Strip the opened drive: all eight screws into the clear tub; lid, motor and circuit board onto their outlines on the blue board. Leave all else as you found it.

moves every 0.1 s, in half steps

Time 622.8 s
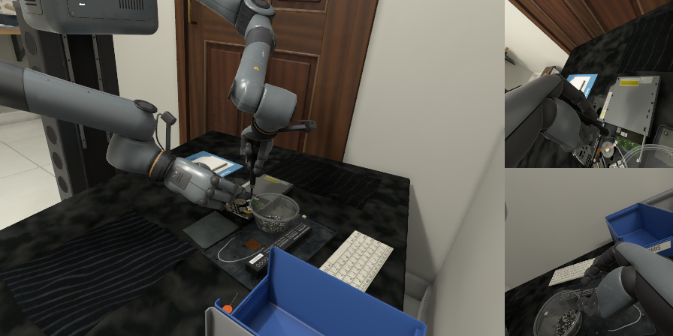C526 R500581386572550548556500417008t516529623i525564625m506544575r487540567e384511354 L512586425493600502525504403008t516466623i524442624m506441624r486457556e507500476

hold
L499496501
L501494501
L501498501
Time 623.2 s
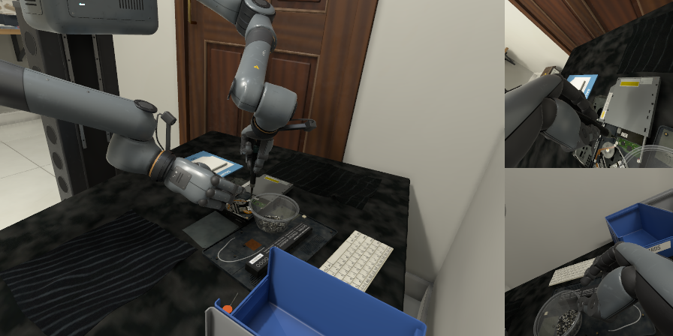C526 R500581386572550548556500417008t516529623i525564625m506544575r487540567e384511354 L513585425493600502525504403008t516466623i524442624m506441624r486457556e507499477

L500502500
L500504500
hold
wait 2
L497502500
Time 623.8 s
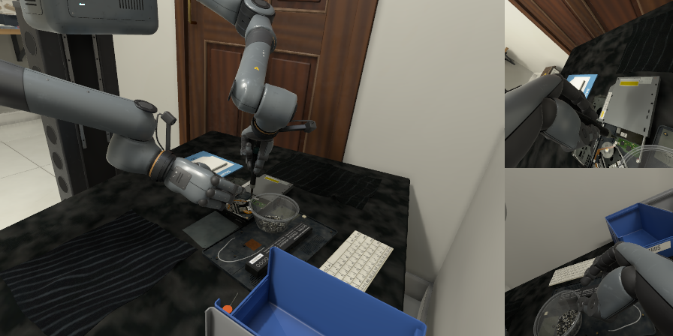C526 R500581386572550548556500417008t516529623i525564625m506544575r487540567e384511354 L513586425493600502525504403008t516466623i524442624m506441624r486457556e507500477

L499504499501500499500
L499502499
hold
hold
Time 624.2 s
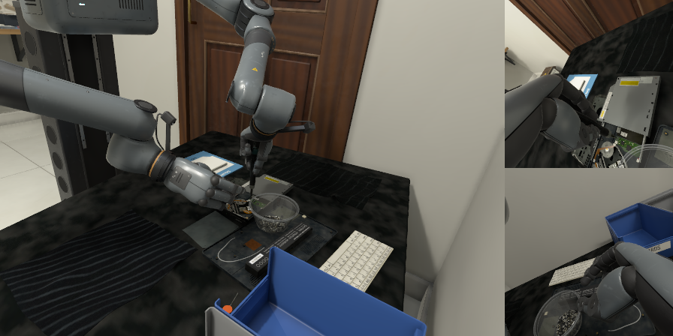C526 R500581386572550548556500417008t516529623i525564625m506544575r487540567e384511354 L512586425494600503525505403008t516466623i524442624m506441624r486457556e506500476

hold
L501502501500480500500
L500502503500456500500
L499502504500426500500
